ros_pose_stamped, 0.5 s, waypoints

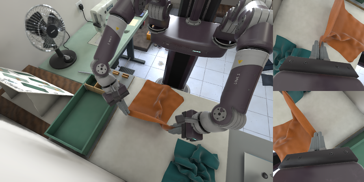R 612 -147 106, 25 50 -83, 88 -47 -2, 2. L 613 67 107, 10 -50 -86, -98 -21 1, 6. Base. Camera 814 15 657, -49 -25 -84, -39 92 -4
right_pose: {position: {x: 0.6118, y: -0.1475, z: 0.1064}, orientation: {x: -0.821, y: -0.490, z: -0.244, w: 0.159}}
right_gripper: {position: 0.0017}
left_pose: {position: {x: 0.6129, y: 0.0666, z: 0.1069}, orientation: {x: 0.752, y: -0.605, z: 0.201, w: 0.168}}
left_gripper: {position: 0.0062}
base: {forward: 0.0000, left: 0.0000, turn_left: 0.000}

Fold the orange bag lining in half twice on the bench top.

right_pose: {position: {x: 0.6706, y: -0.1456, z: 0.0465}, orientation: {x: -0.874, y: -0.423, z: -0.213, w: 0.104}}
right_gripper: {position: 0.0000}
left_pose: {position: {x: 0.6719, y: 0.0656, z: 0.0467}, orientation: {x: 0.794, y: -0.549, z: 0.216, w: 0.147}}
left_gripper: {position: 0.0002}
